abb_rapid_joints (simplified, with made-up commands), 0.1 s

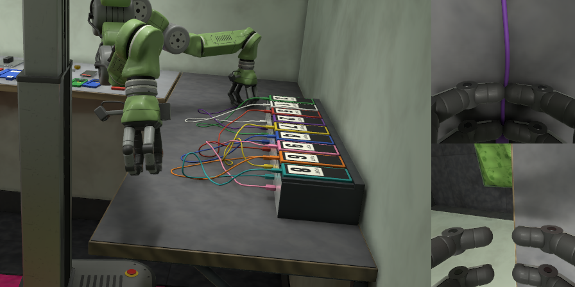R joints 80 -22 64 74 144 112 -16, 161 -659 127, 7 -40 -91, 20 90 -38, 15, tips 18 -16 131, 18 15 130, -18 15 130, -18 -16 130. L joints 22 12 34 50 141 118 69, 531 379 -2, 0 0 -100, -65 76 0, 0, tips 18 7 131, 18 -6 131, -18 -8 131, -18 8 131. Torso joints 744. Base. Camera 144 -1638 523, 14 94 -31, 99 -12 8
T_ROB_R: MoveAbsJ [80.3,-22.3,64.3,73.8,143.7,112.1,-16.2], v10, fine, tool0;
T_ROB_R: g_MoveTo 14.8;
T_ROB_R: Set_thumb [18.4,-15.5,130.8];
T_ROB_R: Set_index [18.4,15.3,130.3];
T_ROB_R: Set_middle [-18.4,15.3,130.2];
T_ROB_R: Set_ring [-18.4,-16.0,130.3];
T_ROB_L: MoveAbsJ [22.2,11.9,33.7,49.8,140.6,117.7,69.0], v10, fine, tool0;
T_ROB_L: g_MoveTo 0.0;
T_ROB_L: Set_thumb [18.1,7.4,131.2];
T_ROB_L: Set_index [18.4,-6.2,131.2];
T_ROB_L: Set_middle [-18.4,-7.6,130.9];
T_ROB_L: Set_ring [-18.4,7.7,130.8];
Set_torso [743.6];
Set_base [0.0,0.0,0.0];

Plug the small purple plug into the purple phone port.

T_ROB_R: Set_thumb [18.4,-15.4,130.8];
T_ROB_R: Set_index [18.4,15.2,130.4];
T_ROB_R: Set_middle [-18.4,15.2,130.3];
T_ROB_R: Set_ring [-18.4,-16.8,130.4];
T_ROB_L: MoveAbsJ [22.2,12.0,33.5,49.8,140.7,117.4,69.1], v20, fine, tool0;
T_ROB_L: g_MoveTo 0.5;
T_ROB_L: Set_thumb [18.1,3.6,129.0];
T_ROB_L: Set_index [18.4,0.7,127.2];
T_ROB_L: Set_middle [-18.4,-1.5,128.0];
T_ROB_L: Set_ring [-18.4,1.7,127.9];
Set_base [-0.2,0.0,0.0];
